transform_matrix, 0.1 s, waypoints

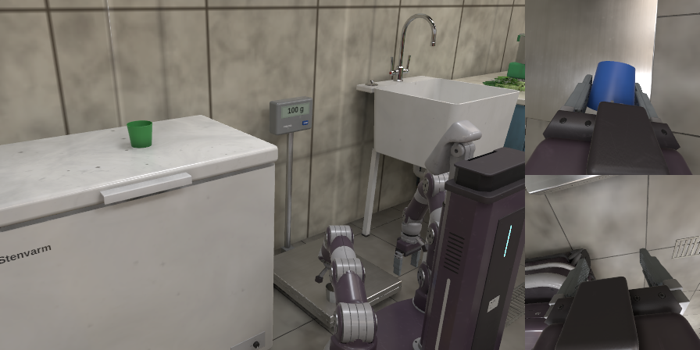R 288 -346 308, -1 1 -100, 0 -100 -1, 94. L 524 -235 181, 20 -58 -79, -95 7 -30, 71. Camera -623 989 1284, 76 -54 -36, -58 -82 0
right matrix: 1.000 0.001 -0.006 0.288 0.001 -1.000 0.008 -0.346 -0.006 -0.008 -1.000 0.308; gripper: 0.094
left matrix: -0.230 -0.952 0.203 0.524 -0.811 0.072 -0.581 -0.235 0.538 -0.299 -0.788 0.181; gripper: 0.071

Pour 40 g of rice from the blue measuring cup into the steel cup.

right matrix: 1.000 0.000 -0.001 0.289 0.000 -1.000 -0.001 -0.346 -0.001 0.001 -1.000 0.308
left matrix: -0.228 -0.953 0.200 0.524 -0.799 0.065 -0.598 -0.234 0.557 -0.296 -0.776 0.181; gripper: 0.061
